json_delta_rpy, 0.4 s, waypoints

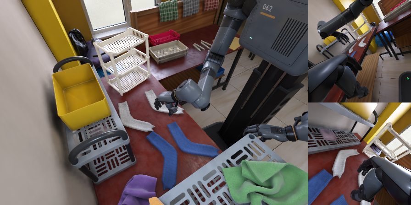R 507 -105 141, 0 0 -100, 41 -91 0, 57, tips 16 11 123, 27 84 124, 6 84 124, -16 84 121. L 159 177 57, 18 -17 -97, -69 68 -25, 52, tips 17 -12 124, 27 -81 124, 6 -81 124, -16 -82 121. Base. Camera 734 314 743, -25 -61 -75, -91 41 -3

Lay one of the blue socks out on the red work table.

{"right": {"position": {"x": -0.8, "y": 1.0, "z": 0.2}, "rotation": {"roll": -0.1, "pitch": 0.0, "yaw": 0.0}, "thumb": {"thumb_x": 0.1, "thumb_y": -0.3, "thumb_z": 0.0}, "index": {"index_x": -0.5, "index_y": 0.1, "index_z": 0.0}, "middle": {"middle_x": 0.0, "middle_y": 0.1, "middle_z": -0.3}, "ring": {"ring_x": 0.4, "ring_y": 0.3, "ring_z": 0.0}}, "left": {"position": {"x": -0.9, "y": 0.7, "z": 0.0}, "rotation": {"roll": -0.1, "pitch": 0.0, "yaw": 0.0}, "thumb": {"thumb_x": 0.1, "thumb_y": 0.4, "thumb_z": -0.1}, "index": {"index_x": -0.2, "index_y": -0.1, "index_z": 0.0}, "middle": {"middle_x": 0.0, "middle_y": -0.6, "middle_z": 0.2}, "ring": {"ring_x": -0.1, "ring_y": 0.3, "ring_z": 0.0}}, "base": {"forward": 82.0, "left": 3.1, "turn_left": 4.6}}
